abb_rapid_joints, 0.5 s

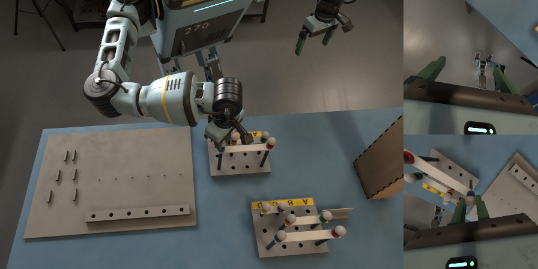R joints 110 34 -77 95 86 -100 36, 530 -168 203, 0 0 -100, 41 -91 0, 23. L joints 115 74 -76 140 -81 98 -114, 332 300 229, 0 0 -100, 0 -100 0, 110. Torso joints 412. Base. Camera 881 -406 923, -47 23 -85, 44 90 0
T_ROB_R: MoveAbsJ [110.0,34.4,-76.9,95.1,86.0,-100.0,35.9], vmax, fine, tool0;
T_ROB_R: g_MoveTo 23.1;
T_ROB_L: MoveAbsJ [114.8,74.3,-76.4,139.5,-80.8,98.2,-114.1], vmax, fine, tool0;
T_ROB_L: g_MoveTo 110.0;
Set_torso [411.7];
Set_base [0.0,0.0,0.0];

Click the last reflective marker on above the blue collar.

T_ROB_R: MoveAbsJ [108.9,34.4,-77.3,95.2,85.0,-99.0,35.8], vmax, fine, tool0;
T_ROB_R: g_MoveTo 0.0;
T_ROB_L: MoveAbsJ [114.8,74.2,-76.4,139.4,-80.9,98.2,-114.1], vmax, fine, tool0;
Set_base [0.0,0.2,0.0];
